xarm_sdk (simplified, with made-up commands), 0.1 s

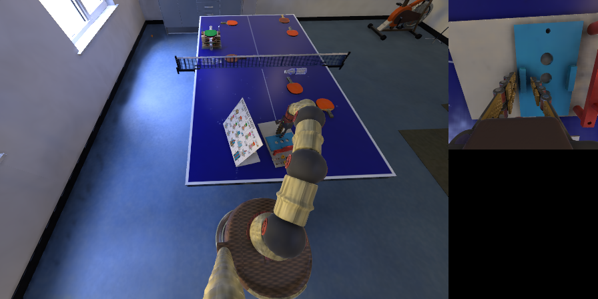R 728 -303 44, 1 0 -100, -99 -16 -1, 34. Base. Head -3 60. Camera 48 184 1038, 49 -2 -87, -5 -100 0
arm.set_servo_cartesian([728.0, -302.9, 43.6, -179.7, 0.0, -80.6])
arm.set_gripper_position(217)
base.move(0.0, 0.0, 0.0)
head.move(-2.8, 60.3)

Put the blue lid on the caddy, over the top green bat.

arm.set_servo_cartesian([728.3, -302.8, 40.4, -179.6, 0.0, -80.6])
base.move(0.0, -0.1, 0.0)
